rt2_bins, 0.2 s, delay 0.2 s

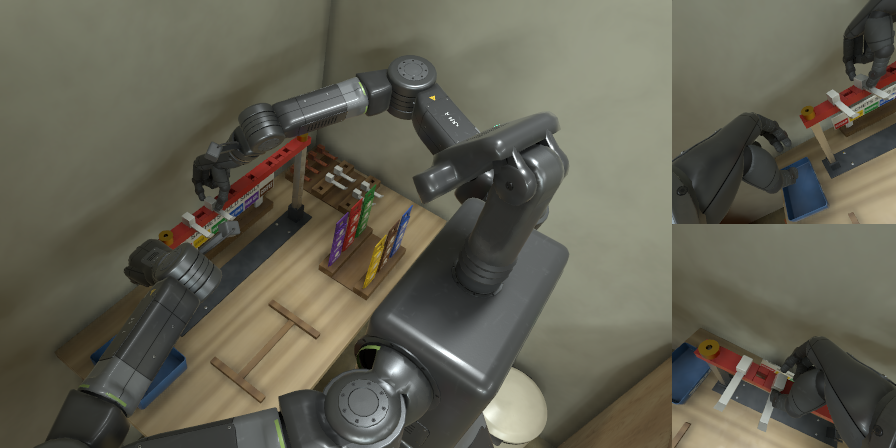R 541 -44 316, -12 25 -96, 99 1 -12, 18, tips 15 24 124, 15 71 126, 6 43 71, -10 41 63, -22 40 57. L 459 147 322, 14 -17 -98, -99 -1 -14, 31, tips 15 -23 125, 24 -70 125, 6 -70 125, -10 -40 66, -22 -39 59. Base. Camera -45 472 1127, 32 -59 -74, -80 -59 11

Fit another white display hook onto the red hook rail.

0 128 103 140 125 126 128 207 128 128 128 128 128 128 128 128 129 128 128 129 128 128 128 128 128 128 128 128 128 173 128 128 128 128 128 128 128 128 128 128 128 128 128 128 128 128 128 128
